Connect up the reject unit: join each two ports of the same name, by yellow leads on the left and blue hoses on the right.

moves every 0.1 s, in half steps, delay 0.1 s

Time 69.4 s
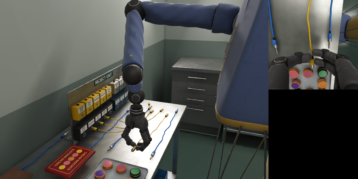C520 R503659480499600498587500451003t500484659i515505660m485513661e507507567

R466490515502534500500i500497498
R451486523502550500500
R441482527500558500500e512500527
R438482529500560500500t500505498i500496498m500495498
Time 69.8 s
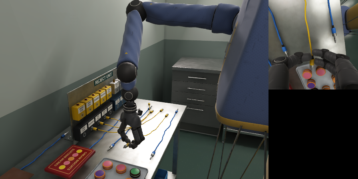C520 R494656484499600498570500428002t500484659i515505660m485513660e509508571

R436482530502562502500t500506497m500494497
R438484529502562500500i500495497
R438482529502562500500t500507496m500493497e509508519
R437482527500562500500t500508496i500494497e509506519
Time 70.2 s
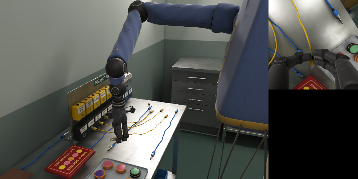C520 R480653491499600499530500405001t500485659i515505660m485513660e511508576

R436484530500562502500e506510513
R436486530502560502500
R432494532502556500500m500492496
R428508533500550500500
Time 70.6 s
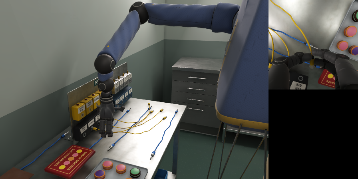C520 R466650498499600500485500401001t500485658i515505660m485513661e512510579

R430522531500538502500e495530493
R437532526502522502500e490528485
R452532517502510502500
R466528513
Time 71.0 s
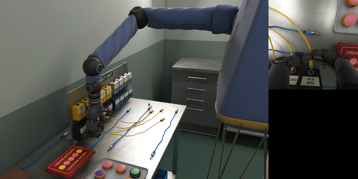C520 R451656505499600501461500408001t500485659i515504660m485512661e511516578

R479520507
R488512504t500507497i500495497m500493497
R494506499t500504498i500497498m500495498
R498502498m500496498
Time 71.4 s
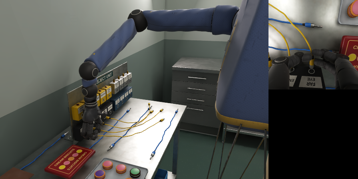C520 R447660507499600501461501408001t500485659i515505660m485513661e510520576

R500500498
hold
hold
hold
R494502499501500506500
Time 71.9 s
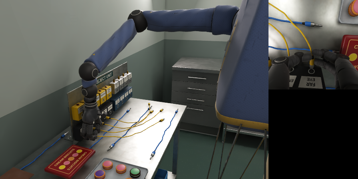C520 R447660507498600501461500408001t500485659i515505660m485513661e510520576

R488506502504500512500
R486506504503500510500
R484500504
R484496504
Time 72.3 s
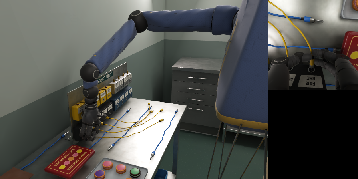C520 R444662508493600503461500408001t500485659i515505660m485513661e510521576

R484496504m500495498
R483496507t500505498i500496498
R481496507t500506497m500494497
R481496507t500507497i500495497m500493497
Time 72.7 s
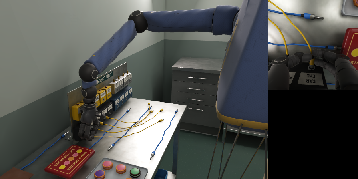C520 R442662509493600503461500408001t500485659i515505660m485513661e510521576

R488496502t500507496
R496496499t500508496i500494496m500492496
R504496497e498494498
R504498497e498496498
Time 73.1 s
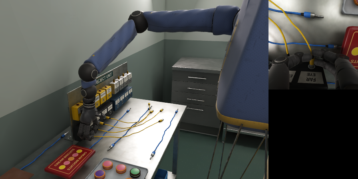C520 R442662509492600503461500408001t500485659i515504660m485512661e510521576

hold
hold
hold
Ri500495497
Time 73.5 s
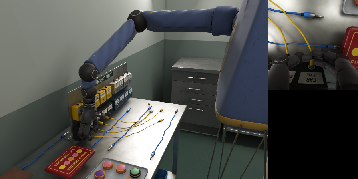C520 R442662509493600503461500408001t500485659i515504660m485512661e510520576

Rt500504497i500500498m500497497
Rt500496499i500510500m500504499
R503494495t500491500i500517500m500509500
R507478495t500491500i500516500m500510500
R515460492m500507500
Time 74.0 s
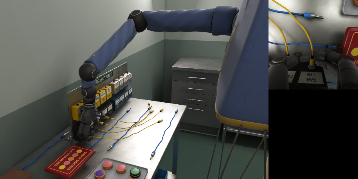C520 R442661509493600503461500408015t500479658i515516660m485518660e510520576

R532444485t500498500i500504500m500503500
R549438479
R557430475500494498500e513452518
R555422476498488498500e515444518
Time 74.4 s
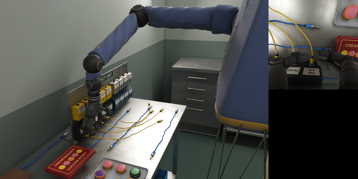C520 R450650506492600503461499408024t500476658i515523660m485523660e512514580

R538408484498476498500e516436516
R518396495499464496500e521426517
R502390502499458496500e522422513
R496384503497454496500e526418512
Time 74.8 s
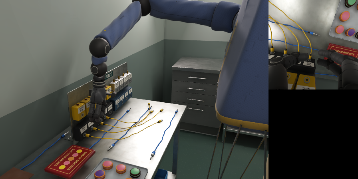C520 R457629504493600500481499402024t500476658i515523660m485523660e516499584

R493386505499454496500e526422508
R493388507500454498500e527422504
R488388512500452498500e529422502
R481394521499450496500e528428500
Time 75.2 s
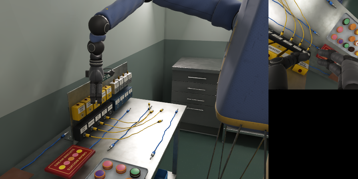C520 R455605506494600497516498401024t500476658i515523660m485523660e522481586

R466410541499448496500e526440500
R448430560500448498500e520454497
R438452574500450498500e511470494
R433468581500452498500e502480488
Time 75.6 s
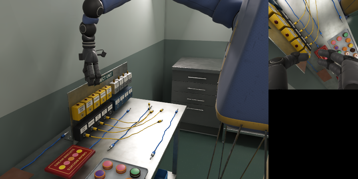C520 R447588516497600495552497414024t500476658i515523660m485523660e529466586

R433476583500452498500
R431476583502452500500
R433474581502454500500
R435476578502456500500
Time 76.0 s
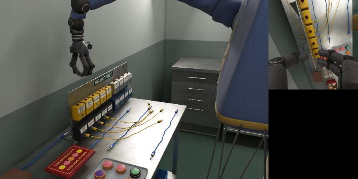C520 R432583535501600494578495438024t500476658i515523660m485523660e528462582

R431484583502454500500e468518458
R436498576502456500500e459544466
R456542555502468502500e457568484
R476582530502482502500e465574497
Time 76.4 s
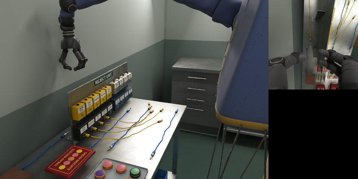C520 R418581552504600494594494466024t500476658i515523660m485523660e523465575

R493606509e470580504
R500608498502498502500e474592514
R501614496e473600512
R502614498t500499501
